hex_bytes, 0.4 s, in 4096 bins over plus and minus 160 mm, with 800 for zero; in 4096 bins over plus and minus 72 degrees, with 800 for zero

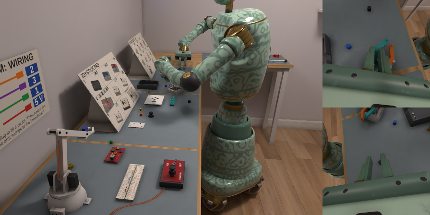R 138 483 1671, -14 70 -70, -98 -1 19, 20. L 81 510 1476, 37 67 65, 87 0 -49, 10. Base. Camera 1372, 0 43 90, 100 1 0

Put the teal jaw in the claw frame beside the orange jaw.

800800800800800800D0C7DC80682E800800800FFF800800800
